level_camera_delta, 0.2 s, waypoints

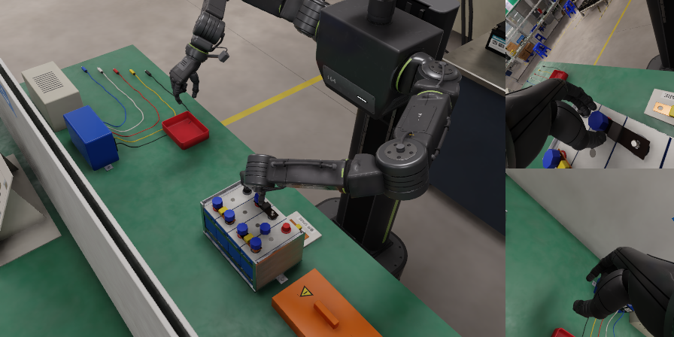R -186 787 1072, 0 100 0, -80 0 -61, 21, tips 13 16 105, 13 62 105, 5 36 62, -8 34 56, -18 33 50. L 17 897 805, 0 100 -2, 15 -2 -99, 33, tips 13 -17 105, 20 -62 106, 6 -62 105, -8 -34 55, -18 -33 50. Base. Camera 1055, 0 71 71, 100 0 0

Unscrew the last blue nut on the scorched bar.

R500500500t500500500i501500500m500500499r500500500l500500500 L499503503502568500499t500501499i500499499m500500500r500500499l500500500 B500500500
